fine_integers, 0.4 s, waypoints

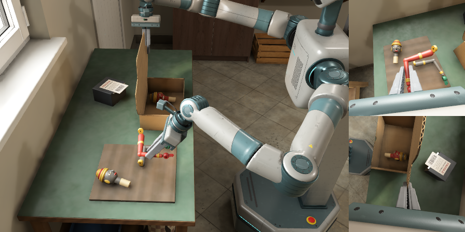R 770 -215 204, 0 21 -98, 100 -2 0, 2. L 708 396 134, 56 -7 -83, -12 -99 0, 14. Base. Camera 611 1220 967, 1 -78 -63, -100 -2 0
76977,-21528,20423,-21310,-20920,-2253,225,70798,39638,13370,29631,-1805,9106,1440,0,0,0

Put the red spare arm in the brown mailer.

76981,-21578,20415,-21338,-20946,-2204,22,69855,22452,13404,29846,-962,9126,825,0,8,0
